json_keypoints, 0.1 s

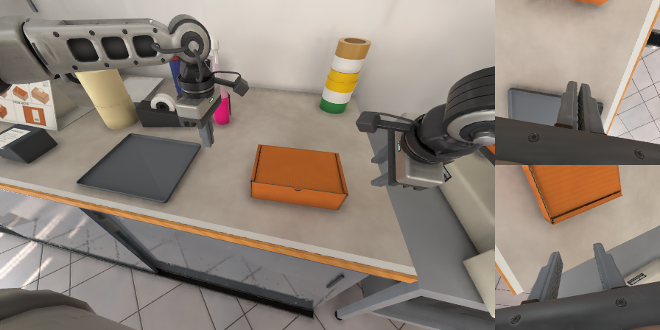R 441 -178 171, 42 0 -91, 91 0 42, 40. L 447 202 172, 0 0 -100, -100 0 0, 4. Base. Head 14 46. Camera 118 20 459, 68 17 -72, 25 -97 0
{"right": {"points": [391.0, -177.5, 280.4, 413.8, -177.8, 158.8, 468.3, -177.7, 183.8]}, "left": {"points": [447.6, 202.8, 291.7, 435.2, 202.4, 171.7, 459.2, 202.3, 171.6]}, "base": [0.0, 0.0, 0.000], "head": [0.249, 0.798]}

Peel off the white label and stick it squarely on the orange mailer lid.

{"right": {"points": [391.0, -177.2, 280.2, 413.7, -177.6, 158.6, 468.2, -177.4, 183.6]}, "left": {"points": [447.6, 202.9, 291.5, 433.6, 202.2, 171.5, 460.6, 202.2, 171.4]}, "base": [0.0, 0.0, 0.006]}
